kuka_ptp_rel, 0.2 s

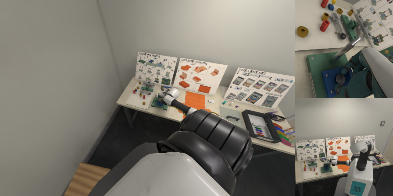R joints -14 44 88 33 -39 20, 378 -510 37, 0 2 -100, 97 -25 0, 13, tips 15 27 124, 15 65 125, 7 45 63, -10 42 56, -22 42 51. Torso joints 454. Base. Head -41 51. Camera 47 -56 763, 47 -41 -78, -66 -75 0

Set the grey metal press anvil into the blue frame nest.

PTP_REL {A1 0.14, A2 -0.10, A3 -0.18, A4 0.05, A5 0.01, A6 -0.19}
GRIP(19.1)
SET_thumb({thumb_x -0.1, thumb_y -1.3, thumb_z 0.0})
SET_index({index_x 0.0, index_y 1.2, index_z 0.0})
